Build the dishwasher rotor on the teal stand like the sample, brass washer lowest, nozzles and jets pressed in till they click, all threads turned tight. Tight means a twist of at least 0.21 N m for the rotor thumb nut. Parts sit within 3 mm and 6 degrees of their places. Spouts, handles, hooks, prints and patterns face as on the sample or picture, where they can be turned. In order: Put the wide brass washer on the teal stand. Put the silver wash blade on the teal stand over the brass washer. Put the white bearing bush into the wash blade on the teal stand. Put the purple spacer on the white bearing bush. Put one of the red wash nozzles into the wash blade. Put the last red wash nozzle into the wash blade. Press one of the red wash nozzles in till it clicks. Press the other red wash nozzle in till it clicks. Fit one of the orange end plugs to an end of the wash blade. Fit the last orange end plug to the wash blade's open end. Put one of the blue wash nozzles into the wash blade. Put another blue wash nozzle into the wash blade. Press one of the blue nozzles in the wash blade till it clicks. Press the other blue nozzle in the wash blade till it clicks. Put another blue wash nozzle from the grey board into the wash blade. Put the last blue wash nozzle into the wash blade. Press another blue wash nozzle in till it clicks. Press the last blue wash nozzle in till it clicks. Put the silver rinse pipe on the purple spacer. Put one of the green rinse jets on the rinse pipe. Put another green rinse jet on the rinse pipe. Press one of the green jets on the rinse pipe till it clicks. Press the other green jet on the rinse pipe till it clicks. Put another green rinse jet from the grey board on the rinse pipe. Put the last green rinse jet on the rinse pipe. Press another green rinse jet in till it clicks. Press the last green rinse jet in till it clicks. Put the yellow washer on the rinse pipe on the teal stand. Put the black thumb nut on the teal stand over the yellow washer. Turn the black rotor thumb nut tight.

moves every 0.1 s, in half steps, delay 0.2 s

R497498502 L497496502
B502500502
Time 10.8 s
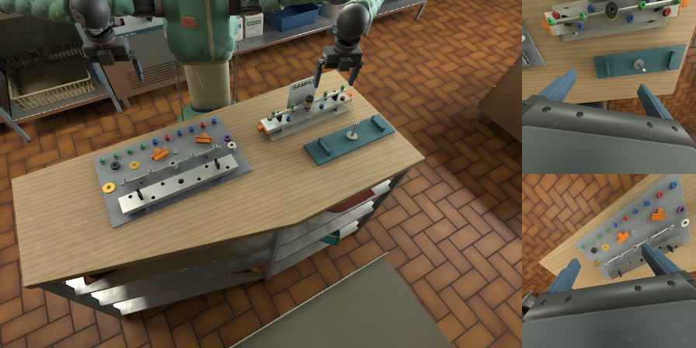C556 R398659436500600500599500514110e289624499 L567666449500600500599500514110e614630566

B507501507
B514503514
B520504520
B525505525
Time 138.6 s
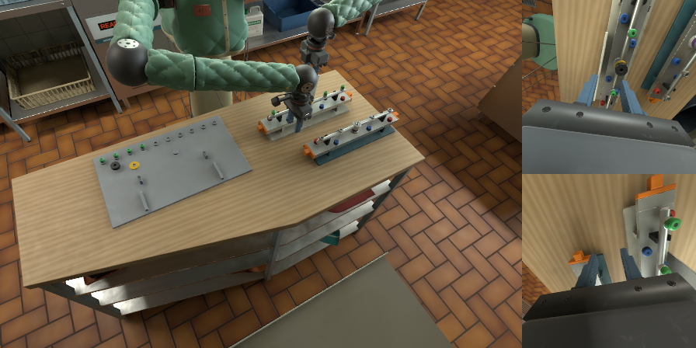C556 R536709439500600500453501588040e413628421 L551689484500600500548500412040e638622573

R389506484e400508496 L392508465
R389504484e401510500 L394516463
R387504484e395508505 L391520463
R385506482e395510509 L390522464
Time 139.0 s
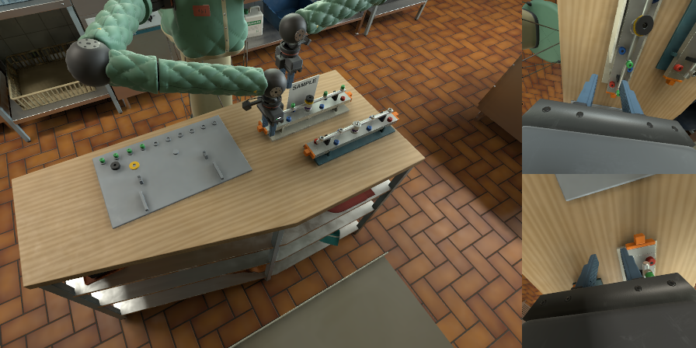C556 R512711435500600500453500588040e390627419 L528690476501600500548500412040e629616547

R388506482e396512514 L392522465
R389504484e397512518 L394522463
R387506484e389514524 L391524463
R388504485e395514529 L394522463
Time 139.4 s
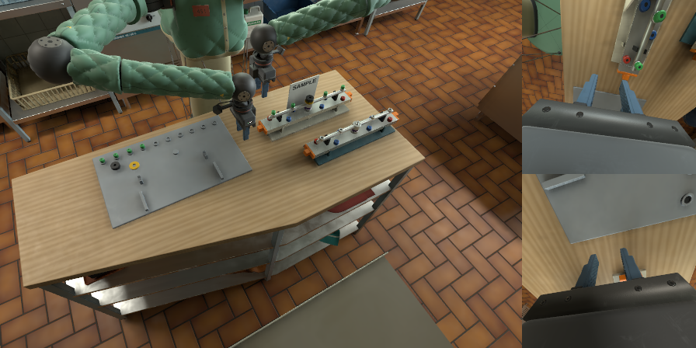C556 R488712431500600500453500588040e366628422 L505695468500600500548500412040e615613521

R387506484e394514535 L392524465
R389506484e399518539 L395522465
R389506484e399516544 L397522464
R388506485e402518549 L394524463
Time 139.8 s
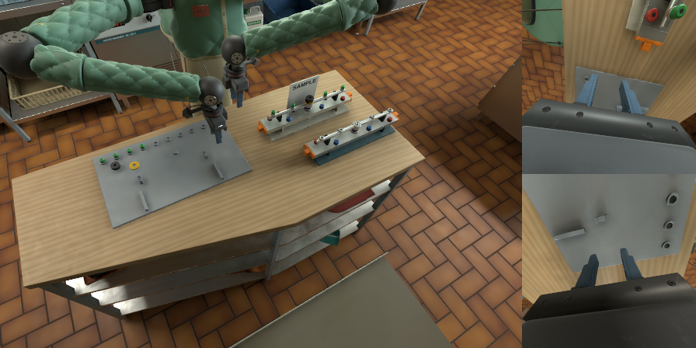C556 R464714428501600500453500588040e341630429 L482701460501600500548500412040e597614499

R389504484e401516555 L394524463
R392504485e408516557 L398522465
R394504483e415520560 L401522466
R392504485e412520566 L397522464
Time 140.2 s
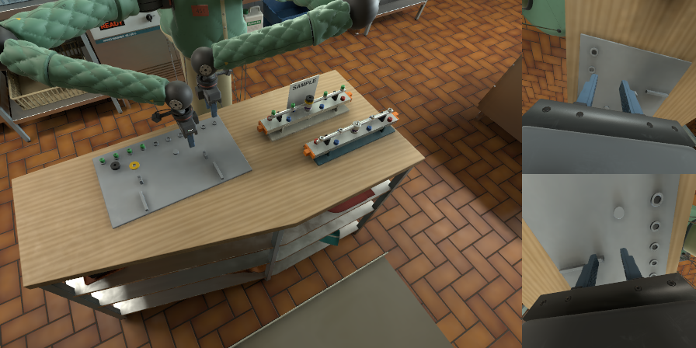C556 R440716424501600500453500588040e318632441 L459706452501600500548500412040e576617482

R392506485e421520568 L398524465
R392504485e425520570 L398522465
R392504485e427522573 L397522464
R389504484e429522576 L394522463
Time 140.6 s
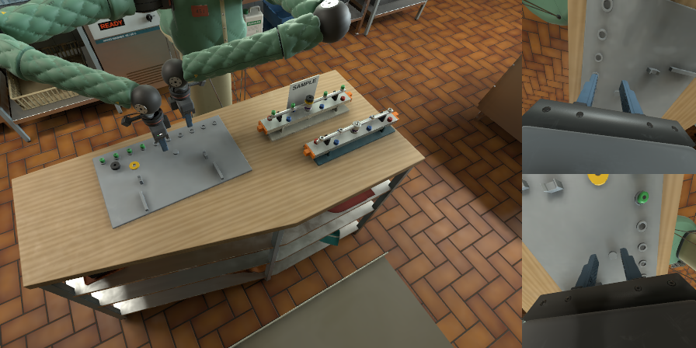C556 R416718420501600500453500588040e298636456 L436712444501600500548500412040e554622470

R389506484 L395522465
R392504485 L398522465
R392506485 L402524467
R392504485 L420516472e409534487
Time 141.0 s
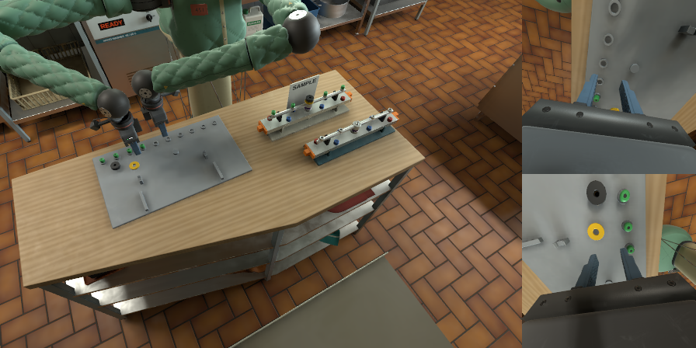C556 R392719416501600500453500588040e282640474 L413717436501600500548500412040e532627462

R398504485 L443510480e427526491
R416502487 L470502490e458516496
R439498490
R469500498
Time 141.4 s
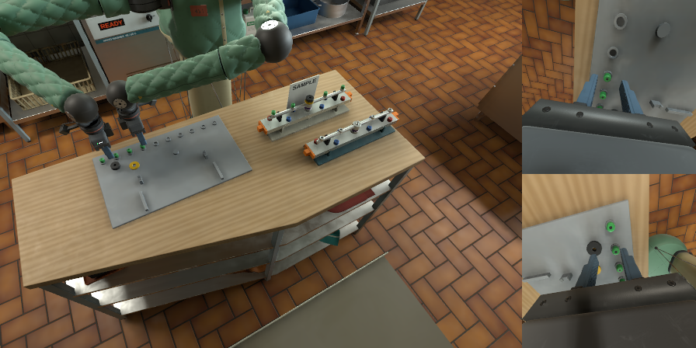C556 R369721413501600500453500588040e272646491 L396722430501600500548500412040e514633459

R490498500
hold
hold
R501496504 L500498503
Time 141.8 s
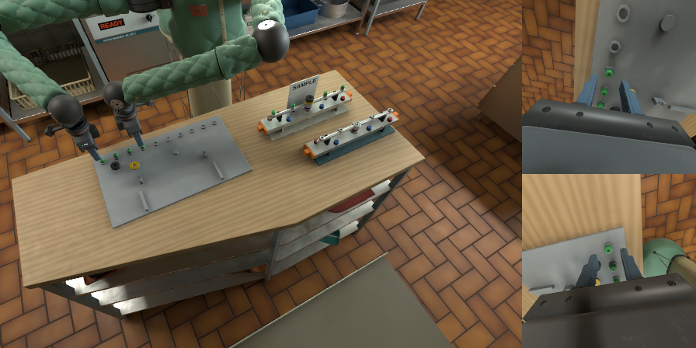C556 R360722411500600500453500588040e269647497 L394722429500600500548500412040e513633459

hold
R504494505
R506494505 L504496502
hold
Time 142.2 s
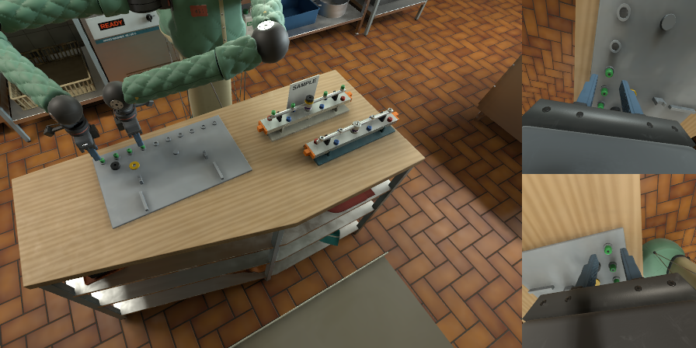C556 R360722412500600500453500588040e269647497 L394722429500600500548500412040e513633459

hold
L502498503
hold
R501498502 L501498504
R503514500 L501514504
